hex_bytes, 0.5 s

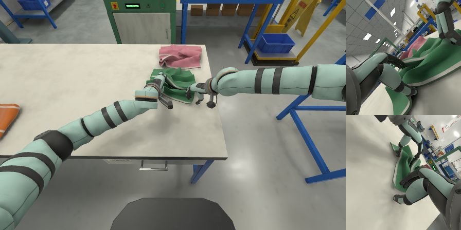R 91 493 411, -6 100 6, -74 -8 67, 30, tips 13 18 104, 18 60 105, 3 61 106. L -46 474 475, 9 87 49, -15 50 -85, 70, tips 13 2 104, 18 -80 105, 4 -80 106. Base. Head 0 46. Camera 1307, 0 83 56, 100 0 0

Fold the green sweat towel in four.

8028127FE7EC801801B917FE83E8048007C48018007D07F8800800800800800800208800800800800800800800800800800800800800800
